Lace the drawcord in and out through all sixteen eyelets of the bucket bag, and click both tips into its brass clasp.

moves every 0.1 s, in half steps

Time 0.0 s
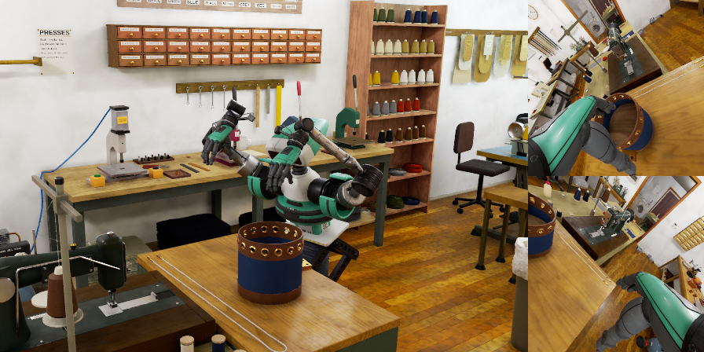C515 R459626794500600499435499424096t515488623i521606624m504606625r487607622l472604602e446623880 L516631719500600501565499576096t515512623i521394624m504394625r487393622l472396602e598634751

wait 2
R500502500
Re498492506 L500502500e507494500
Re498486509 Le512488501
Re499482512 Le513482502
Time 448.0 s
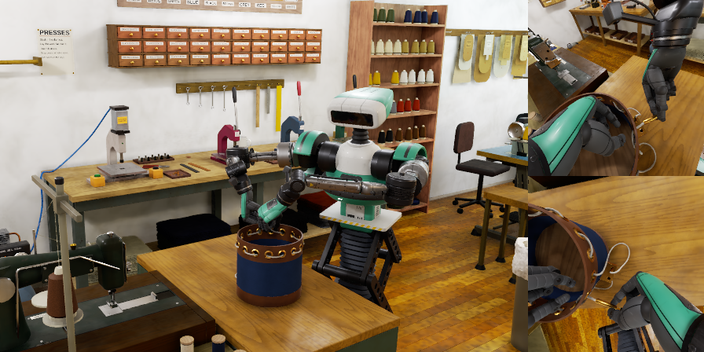C515 R506666724586545478453588498000t515537624i516555626m507545563r489542556l478542551e475631821 L509664699513591540598482509006t516468625i516438625m506456574r490460566l479461559e611622682

R502480547
R503476552 L502498501
R502476534500498500500 L503494500501498498500
R502478504500494500500 L501486498501494496500
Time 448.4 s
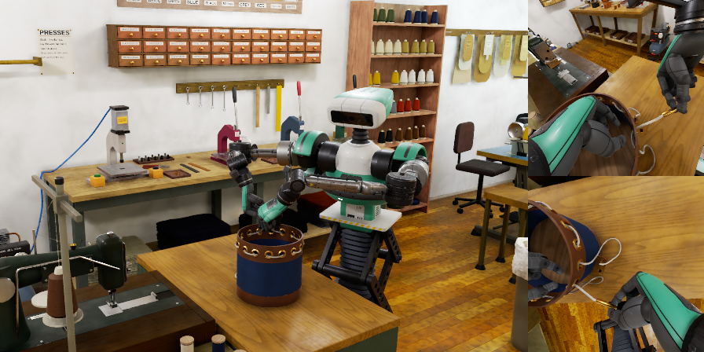C515 R506662733586545477453588498000t515537624i516555626m507545563r489542556l478542551e477627830 L509664699513591540598482510008t515470625i516437625m506456575r490460566l479461559e611622682

R500472460500490503500 L500462500498490493500
R501464426499488504500e483508410 L498440506497488490500
R503458410501486508500 L499430512496488489500
R506462416503488510500 L502438514494488491500
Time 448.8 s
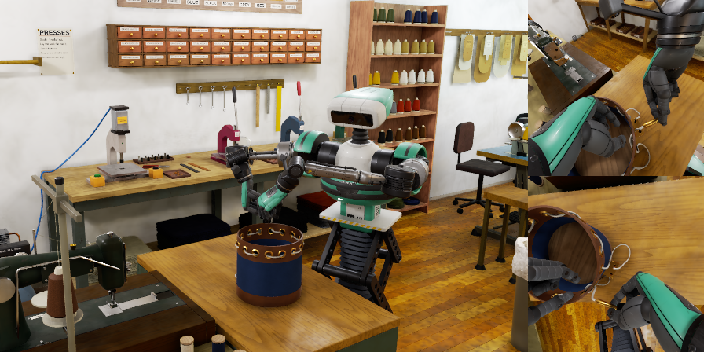C515 R506655721586548485450587494000t515537624i516555626m507545563r489542556l478542551e474628813 L509653700515590540595476518008t515470625i516437625m506456575r490460566l479461559e609615683

R505472444501492508500 L505464514495490494500
R505484471501496506500 L506494512e502486501
L505514514e507498498
L503522512e505506496
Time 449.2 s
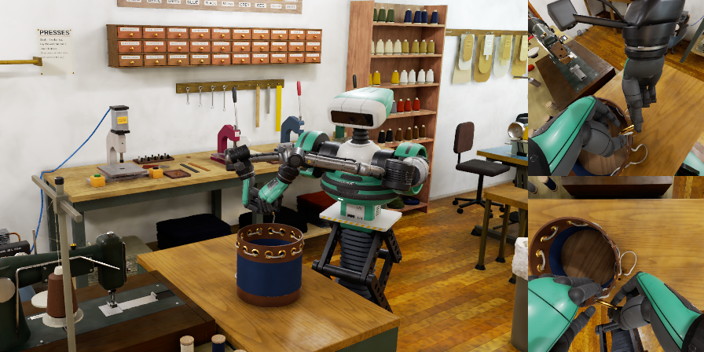C515 R507651713585552489447584493000t515537624i516555626m507545563r489542556l478542551e474628802 L510650703516591538594474523008t515470625i516437625m506456575r490460566l479461559e609611684

L502516507
L502506501
hold
hold
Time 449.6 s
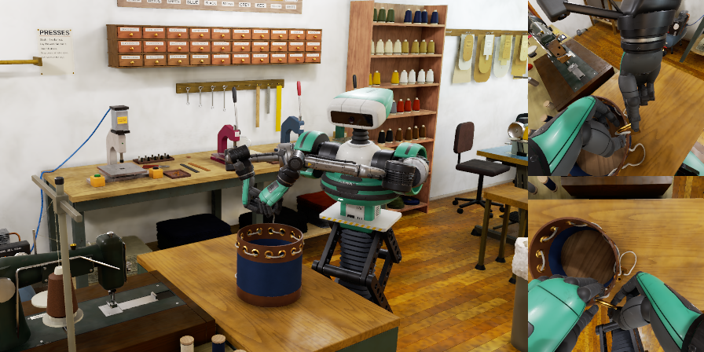C515 R507651713585552489447584493000t515537624i516555626m507545563r489542556l478542551e474628802 L510652703516591539594474523008t515470625i516437625m506456575r490460566l479461559e609612683

R500500500
hold
hold
hold
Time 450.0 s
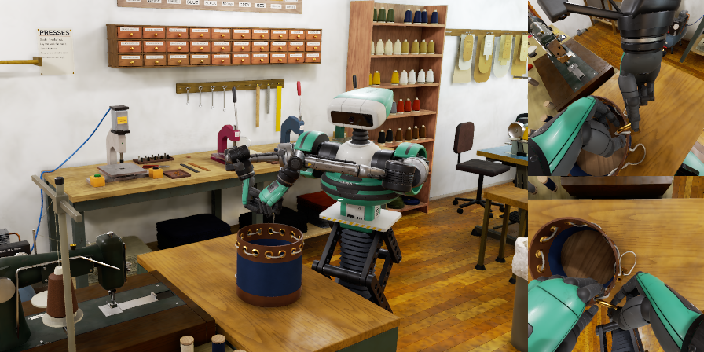C515 R507652713585552489447584493000t515537624i516555626m507545563r489542556l478542551e474628802 L510652703516591539594474523008t515470625i516437625m506456575r490460566l479461559e609612683

hold
hold
L502498501t500494500i500505500
hold
L500498500t499494500i500505500
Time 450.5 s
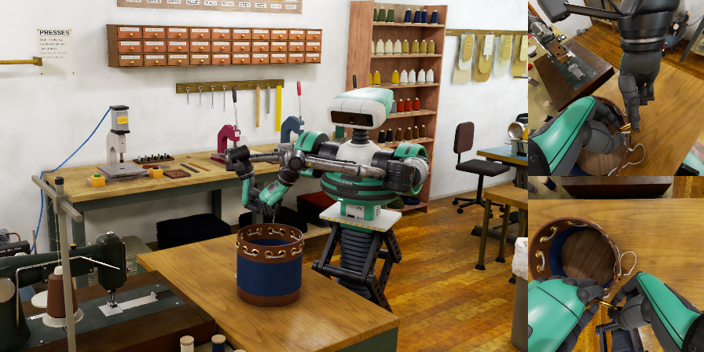C515 R507652713585552489447585493000t515537624i516555626m507545563r489542556l478542551e474628802 L510652703516591539594474523002t515465625i516441626m506456575r490460566l479461559e609612683

L500498500t500494500i501505500
Lt500495500i501505500
Lt500497499i500503499
Lt501493497i501507497m500500498r500500499l500500499
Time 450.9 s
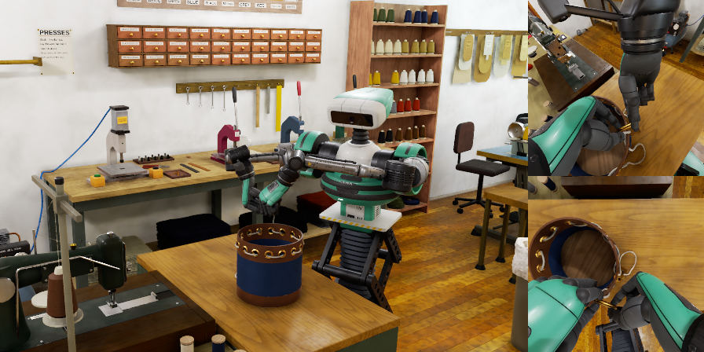C515 R507652713585552489447585493000t515537624i516555626m507545563r489542556l478542551e474628802 L510652703516591539594474523000t515463625i516443626m506456575r490460566l479461559e609612683

Lt501489495i502511495m500500497r500500497l500500497
Lt501487495i502512495l501500497
Lm500500497r500500497
Lm500500497r500500497l501499497
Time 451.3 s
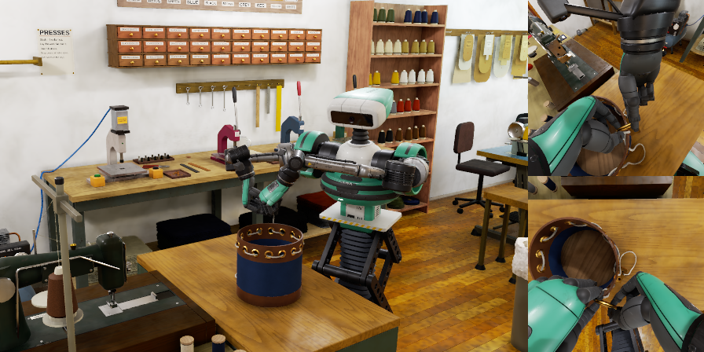C515 R507652713585552489447585493000t515537624i516555626m507545563r489542556l478542551e474628802 L510652703516591539594474523000t515462624i516443625m506456572r490460563l479461557e609612683

Lm500500497
Rt502510497i502491497 Lm500500497r500500497
Rt501503499i501497499 Lm500500497r500500497l500500498
Rt500499500i500501500
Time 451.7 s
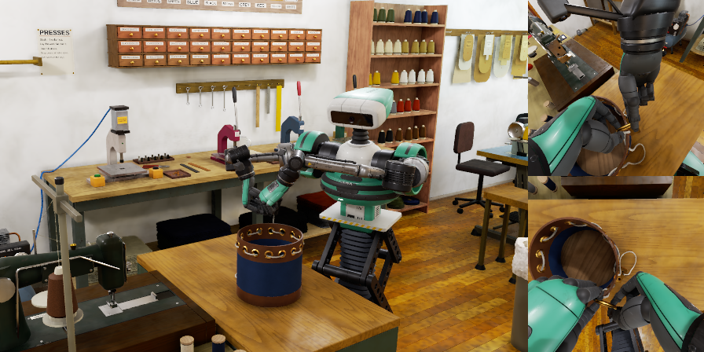C515 R507652713585552489447585493000t515536624i517556626m507545563r489542556l478542551e474628802 L510652703516591539594474523000t515462624i516443625m506455568r490460559l479460553e609612683

Rt500499500 Lm500500497r500499498l500499498
Rt500498500i499502500
Rt500498500i500502500
Rt500494500i499507500m500500502r500499502l500499501 Lm500500497r499499499l500499499
Rm500501504r501497503
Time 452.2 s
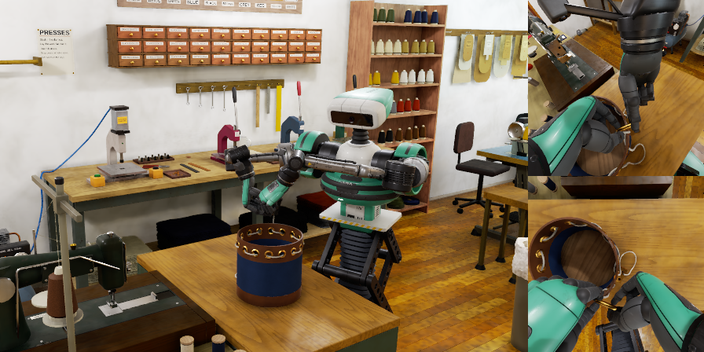C515 R507652713585552489447585493003t515534624i516558626m507545563r489542556l478542551e474628802 L510652703516591539594474523000t515462624i516443625m506455565r491459558l479459552e609612683

Rt500497500i499504500m500499504r500498506l501498505
Rm500498507r500499504l501499503 Lr500499499
Rt500501500m500499505r500500503l501499506
Rr500501504
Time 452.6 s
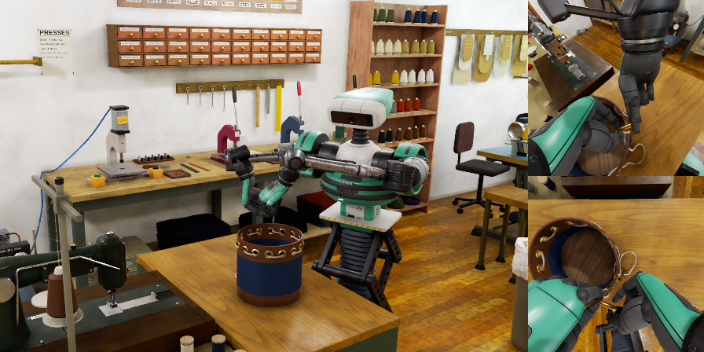C515 R507652713585552489447585493009t515530624i515563626m507544569r490540561l478540555e474628802 L510652703516591539594474523000t515462624i516443625m506455563r490458556l478459551e609612683

R500498500m499500502l501499504
R489492502m499500502r500501503l500500502
R478486503r500500502
R473484502m500500502l500500501 L500496500502500501500
